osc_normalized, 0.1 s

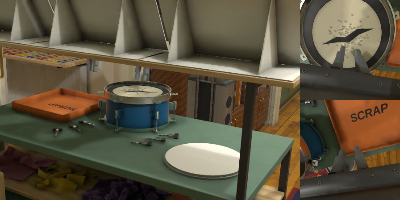R 441 -295 996, 14 1 -99, 0 -100 -1, 24. L 440 -31 997, 24 0 -97, 0 -100 0, 24. Base. Camera 1802 983 1386, -79 -56 -27, -58 81 3

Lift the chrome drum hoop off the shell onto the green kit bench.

[0.002, 0.004, 0.001, -0.004, 0.002, 0.000, 0.57, 0.001, 0.002, 0.000, 0.000, 0.000, 0.000, 0.56, 0.000, 0.000, 0.081]
